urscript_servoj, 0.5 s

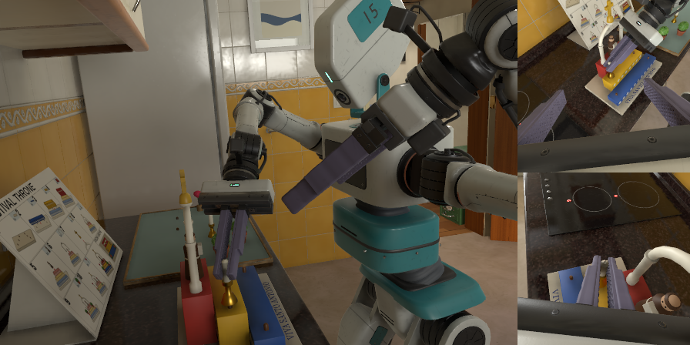R joints 120 -11 -112 71 -69 29 22, 517 285 149, 37 67 -65, 87 -49 0, 11. L joints 96 84 -45 82 -58 103 -33, 411 437 310, 50 -59 -64, -76 -65 0, 128. Torso joints 303. Base. Camera 630 914 450, -27 -94 -22, -95 30 -8
servoj([2.0977, -0.1999, -1.9493, 1.2308, -1.2001, 0.5064, 0.3828]) # right
rq_move(233) # right
servoj([1.6767, 1.4689, -0.7807, 1.4308, -1.0160, 1.7966, -0.5699]) # left
rq_move(0) # left
set_torso([0.303])
set_base([0.000, 0.000, 0.0000])

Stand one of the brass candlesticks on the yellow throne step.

servoj([2.0898, -0.2066, -1.9740, 1.2431, -1.2205, 0.4760, 0.4085]) # right
rq_move(196) # right
